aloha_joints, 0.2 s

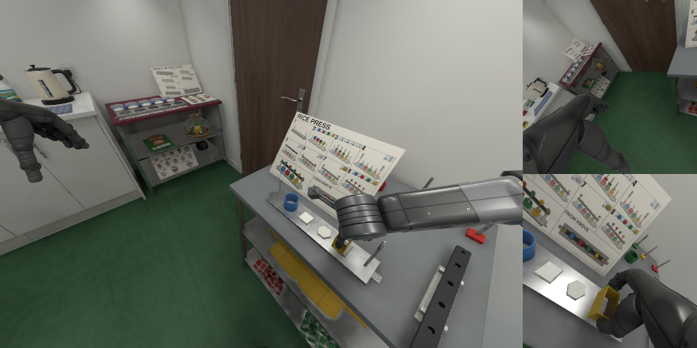R joints 120 54 -124 137 -117 97 -44, 384 -277 78, 0 0 -100, 58 -81 0, 52, tips 15 13 124, 24 80 126, 7 80 125, -10 43 56, -22 41 51. L joints 97 67 -49 103 79 -100 30, 472 370 324, 0 0 -100, -100 0 0, 96, tips 15 12 123, 21 -106 124, 4 -106 125, -13 -107 122, -28 -104 102. Torso joints 226. Base. Head -6 33. Camera 134 -8 525, 78 -8 -62, -10 -100 1
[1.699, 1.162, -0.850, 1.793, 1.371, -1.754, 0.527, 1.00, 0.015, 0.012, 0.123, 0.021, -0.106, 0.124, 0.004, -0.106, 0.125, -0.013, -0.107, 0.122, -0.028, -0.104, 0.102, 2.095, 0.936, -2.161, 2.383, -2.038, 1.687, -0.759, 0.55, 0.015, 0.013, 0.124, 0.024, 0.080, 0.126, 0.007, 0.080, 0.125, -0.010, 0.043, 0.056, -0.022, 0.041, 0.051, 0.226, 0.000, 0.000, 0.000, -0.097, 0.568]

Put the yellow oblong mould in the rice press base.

[1.699, 1.162, -0.851, 1.793, 1.370, -1.754, 0.527, 1.00, 0.015, 0.012, 0.123, 0.021, -0.106, 0.124, 0.004, -0.106, 0.125, -0.013, -0.107, 0.122, -0.028, -0.104, 0.102, 2.077, 0.988, -2.198, 2.379, -2.100, 1.675, -0.782, 0.39, 0.016, 0.026, 0.122, 0.023, 0.074, 0.125, 0.007, 0.073, 0.124, -0.010, 0.042, 0.056, -0.022, 0.041, 0.051, 0.226, 0.000, 0.000, 0.000, -0.097, 0.568]
